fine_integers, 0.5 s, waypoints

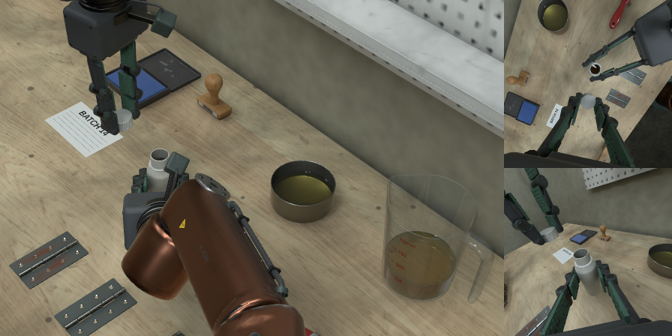R 663 95 104, 52 74 -42, 81 -59 -3, 36. L 648 160 199, 0 0 -100, -98 -20 0, 30. Camera 186 -623 950, 48 53 -69, 74 -67 1
66262,9508,10368,-20487,-10219,-12829,3559,64840,15968,19936,-24368,19800,6,2971

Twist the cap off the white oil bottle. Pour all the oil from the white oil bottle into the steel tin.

75640,6483,10195,-20830,-5904,-10975,2448,64863,15977,19913,-24371,19802,10,1859
